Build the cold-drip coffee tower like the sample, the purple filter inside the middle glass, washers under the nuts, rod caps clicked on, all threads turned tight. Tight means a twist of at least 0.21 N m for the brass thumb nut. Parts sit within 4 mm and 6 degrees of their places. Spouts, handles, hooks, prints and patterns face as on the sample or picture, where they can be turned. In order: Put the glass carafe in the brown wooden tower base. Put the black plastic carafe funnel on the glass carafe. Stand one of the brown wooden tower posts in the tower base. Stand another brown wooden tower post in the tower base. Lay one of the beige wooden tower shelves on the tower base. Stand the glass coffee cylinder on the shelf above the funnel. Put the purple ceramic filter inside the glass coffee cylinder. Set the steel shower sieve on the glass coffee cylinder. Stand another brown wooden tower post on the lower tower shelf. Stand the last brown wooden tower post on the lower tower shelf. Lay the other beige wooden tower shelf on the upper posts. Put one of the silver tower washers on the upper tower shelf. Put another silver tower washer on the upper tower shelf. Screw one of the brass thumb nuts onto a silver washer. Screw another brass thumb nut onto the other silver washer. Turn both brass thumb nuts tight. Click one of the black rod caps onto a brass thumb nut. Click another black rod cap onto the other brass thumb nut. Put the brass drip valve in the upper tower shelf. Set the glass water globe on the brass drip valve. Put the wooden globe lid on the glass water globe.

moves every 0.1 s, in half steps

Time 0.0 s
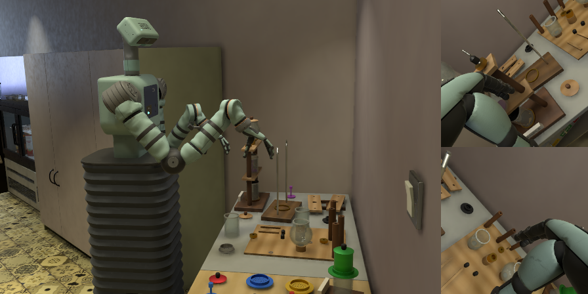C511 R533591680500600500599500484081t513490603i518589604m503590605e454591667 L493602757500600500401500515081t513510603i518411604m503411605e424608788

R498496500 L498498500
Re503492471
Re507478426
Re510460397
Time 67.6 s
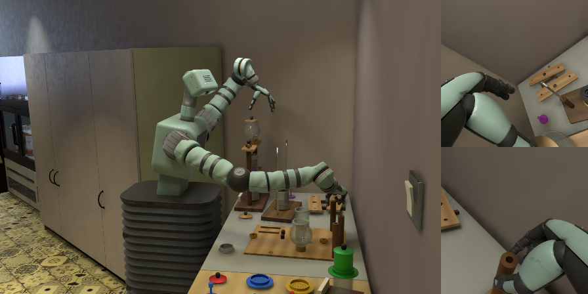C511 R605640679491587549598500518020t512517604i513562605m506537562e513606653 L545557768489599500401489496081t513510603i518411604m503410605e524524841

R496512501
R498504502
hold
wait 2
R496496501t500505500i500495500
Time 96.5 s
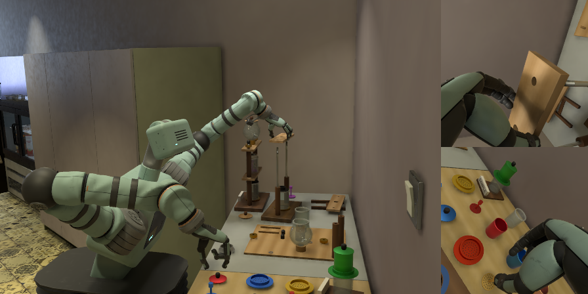C511 R492620513500600502600500505019t513518604i513561605m505537562e396567503 L561583732520586547407501537051t513493605i518428605m504430605e475586737

L496496499
L496496499502502498500
hold
L498496500500500500500
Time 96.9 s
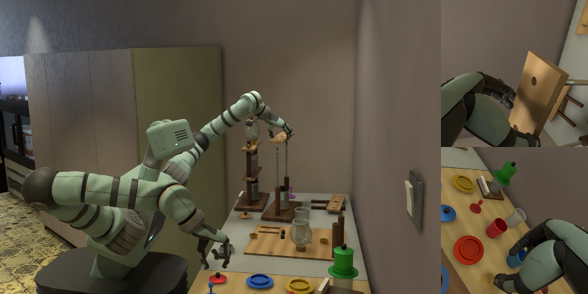C511 R492620513500600502600500505019t513518604i513561605m505537562e396567503 L561582732521585548407502537051t513493605i518428605m504430605e474587737

hold
L498498498
L498504500
L498512502502498500500
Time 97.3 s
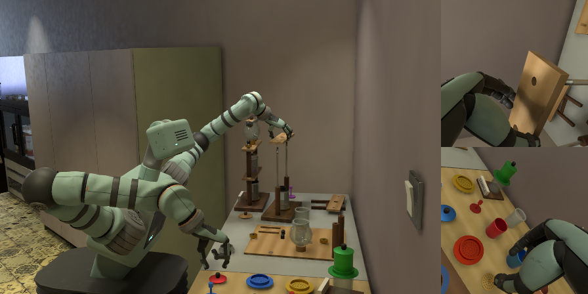C511 R492620513500600502600500505019t513518604i513561605m505537562e396567503 L561584732521585548407502537051t513493605i518428605m504430605e474587737

L498514500
L498514498
L496508499
L496502501
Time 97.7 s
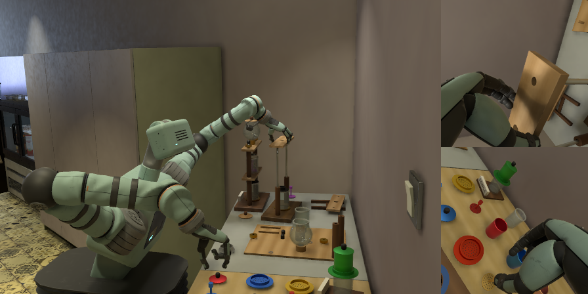C511 R492620513500600502600500505019t513518604i513561605m505537562e396567503 L561587732520585549407502536051t513493605i518428605m504430605e472589738

hold
L498498498
hold
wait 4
L496498499
